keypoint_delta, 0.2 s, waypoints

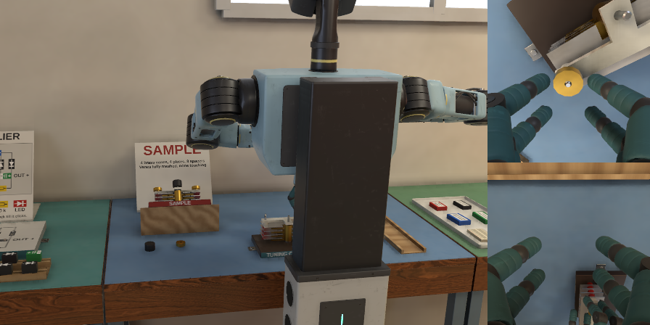R 366 508 1633, -9 100 -1, 20 0 -98, 50, tips 18 -33 131, 19 33 131, -19 33 131, -19 -33 131. L 201 568 1561, 3 100 8, -94 0 33, 34, tips 19 25 131, 19 -25 131, -19 -25 131, -19 25 131. Base. Camera 666, 0 26 96, 100 -2 0

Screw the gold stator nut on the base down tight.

R500500500500500504501500496i500500500m500500500r500500500 L500499500499501499499501501t500501500i500500500m500500500r500500500 B500500500
